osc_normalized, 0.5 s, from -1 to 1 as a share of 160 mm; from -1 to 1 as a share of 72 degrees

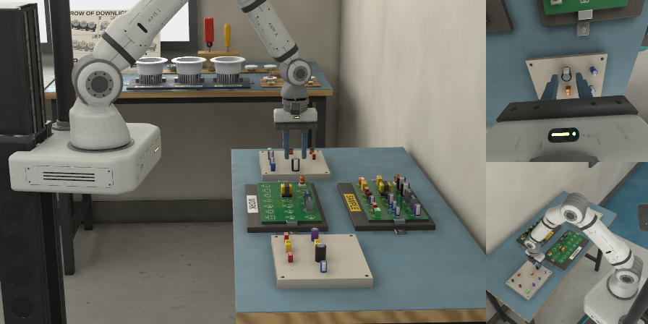R 528 200 65, 1 0 -100, -99 -16 -1, 35. Base. Camera 670 -1866 680, -13 95 -29, 99 13 -1

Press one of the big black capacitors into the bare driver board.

[-0.001, -0.001, -0.173, 0.000, 0.000, 0.000, 0.37, 0.000, 0.000, 0.000]
